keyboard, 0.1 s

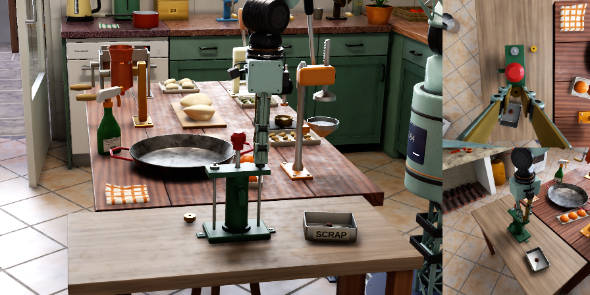R 107 582 1744, 0 100 0, -2 0 100, 29. Camera 1562, 0 31 95, 100 -1 0

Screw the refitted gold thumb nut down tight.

> e9 x17
